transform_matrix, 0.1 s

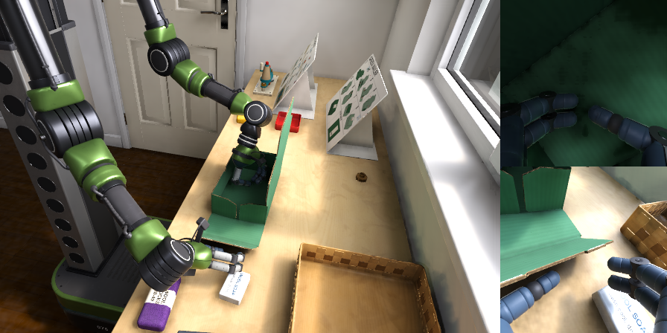R 530 -286 32, 63 56 -54, 78 -49 39, 53, tips 0 -35 133, 12 34 134, -12 34 134. L 521 30 4, 24 -2 -97, -66 -74 -14, 11, tips 0 14 127, 12 -14 130, -12 -14 131. Base. Camera 651 -796 698, -14 79 -60, 98 21 5
right matrix: 0.052 0.779 0.625 0.530 0.663 -0.495 0.562 -0.286 0.747 0.385 -0.542 0.032; gripper: 0.053; thumb: 0.000 -0.035 0.133; index: 0.012 0.034 0.134; middle: -0.012 0.034 0.134
left matrix: 0.714 -0.659 0.237 0.521 -0.673 -0.739 -0.025 0.030 0.191 -0.142 -0.971 0.004; gripper: 0.011; thumb: 0.000 0.014 0.127; index: 0.012 -0.014 0.130; middle: -0.012 -0.014 0.131
base: 0.000 0.000 0.000

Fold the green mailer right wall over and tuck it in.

right matrix: 0.060 0.779 0.624 0.529 0.668 -0.496 0.555 -0.273 0.742 0.384 -0.550 0.018; thumb: 0.000 -0.036 0.133; index: 0.012 0.035 0.133; middle: -0.012 0.035 0.134
left matrix: 0.715 -0.658 0.237 0.520 -0.673 -0.739 -0.022 0.032 0.190 -0.143 -0.971 -0.007; gripper: 0.013; thumb: 0.000 0.015 0.129; index: 0.012 -0.014 0.131
